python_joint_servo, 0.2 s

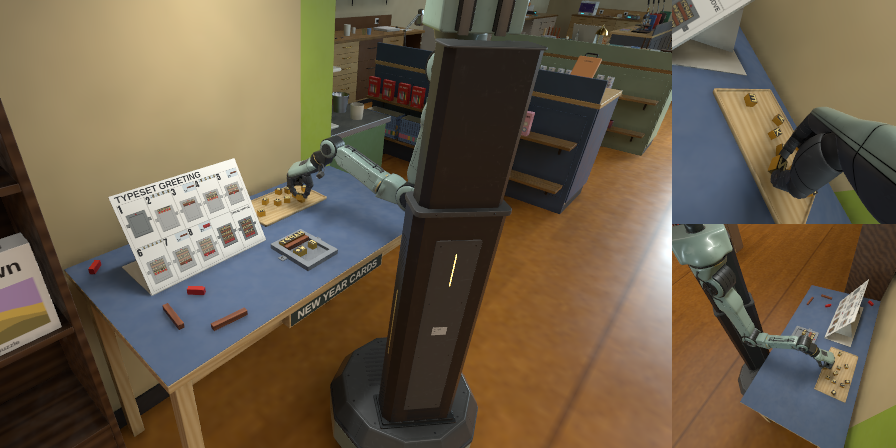R joints -48 2 108 2 -69 -22, 418 396 70, 21 -4 -98, 40 91 5, 9, tips 19 36 149, 21 75 150, 8 54 76, -13 51 68. Torso joints 721. Base. Camera -1082 460 835, 85 -12 -51, -11 -99 4
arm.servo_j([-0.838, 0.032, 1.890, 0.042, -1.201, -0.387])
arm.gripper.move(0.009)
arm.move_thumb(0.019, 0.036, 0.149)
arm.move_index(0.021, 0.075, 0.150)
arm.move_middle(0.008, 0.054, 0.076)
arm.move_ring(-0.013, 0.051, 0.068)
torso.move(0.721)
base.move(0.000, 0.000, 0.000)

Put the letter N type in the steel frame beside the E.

arm.servo_j([-0.997, -0.071, 2.005, -0.144, -1.234, -0.125])
arm.gripper.move(0.000)
arm.move_thumb(0.021, 0.049, 0.145)
arm.move_index(0.023, 0.062, 0.146)
arm.move_middle(0.008, 0.054, 0.075)
arm.move_ring(-0.013, 0.051, 0.067)
base.move(0.000, 0.000, -0.001)
